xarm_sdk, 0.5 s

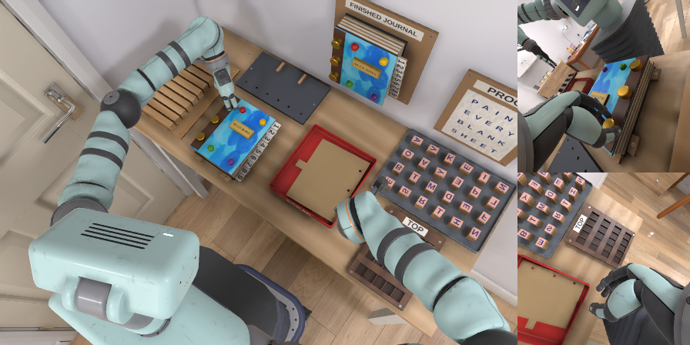R 394 -160 162, 29 64 -71, -28 -65 -71, 20, tips 13 23 104, 20 56 105, 5 56 105. L 550 275 62, -1 0 -100, 53 85 0, 20, tips 22 -24 103, 20 -57 105, 4 -56 105. Base. Camera 163 -223 1029, 24 29 -92, 54 -83 -12
right.set_servo_cartesian([393.9, -160.0, 162.0, -135.1, -0.2, -23.9])
right.set_gripper_position(212)
right.move_thumb(13.0, 23.4, 104.0)
right.move_index(19.6, 56.2, 104.9)
right.move_middle(5.4, 55.9, 105.4)
left.set_servo_cartesian([550.1, 275.3, 61.7, -179.8, -0.3, 148.1])
left.set_gripper_position(209)
left.move_thumb(21.7, -24.2, 103.2)
left.move_index(20.1, -56.9, 105.1)
left.move_middle(3.9, -56.3, 105.2)
base.move(0.0, 0.0, 0.0)

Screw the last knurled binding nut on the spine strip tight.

right.set_servo_cartesian([393.7, -160.4, 162.1, -135.1, -0.3, -23.8])
right.set_gripper_position(214)
right.move_thumb(13.0, 22.6, 103.8)
right.move_index(19.6, 56.1, 104.9)
right.move_middle(5.4, 56.4, 105.2)
left.set_servo_cartesian([549.7, 275.2, 60.7, -180.2, -0.5, 173.5])
left.set_gripper_position(252)
left.move_thumb(21.4, -22.0, 103.2)
left.move_index(20.1, -57.9, 105.1)
left.move_middle(3.8, -58.7, 105.1)
